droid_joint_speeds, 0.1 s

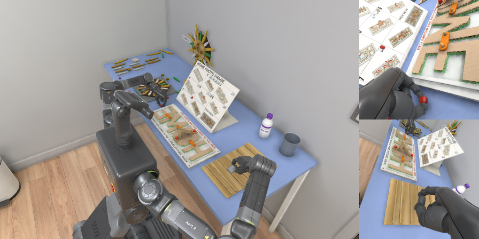R joints 113 75 -89 107 120 -76 -31, 402 -290 205, 0 0 -100, 42 91 0, 0, tips 33 78 94, 29 109 121, 5 40 64, -10 38 59, -22 38 55. L joints 85 81 -91 67 127 -64 -69, 446 552 17, 0 0 -100, -71 70 0, 3, tips 15 -34 124, 16 -59 125, 7 -44 69, -10 -40 60, -21 -40 55. Torso joints 275. Base. Camera -142 -688 1068, 39 65 -66, 86 -51 0

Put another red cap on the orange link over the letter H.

[0.00, 0.00, 0.00, 0.00, 0.00, 0.00, 0.00, 1.00, 0.000, 0.000, 0.000, 0.000, 0.000, 0.000, 0.000, 0.000, 0.000, 0.000, 0.000, 0.000, 0.000, 0.000, 0.000, 0.22, 0.08, 0.16, 0.13, -0.22, -0.27, 0.27, 1.00, 0.000, 0.000, 0.000, 0.000, 0.000, 0.000, 0.000, 0.000, 0.000, 0.000, 0.000, 0.000, 0.000, 0.000, 0.000, 0.000, 0.000, 0.000, 0.00]
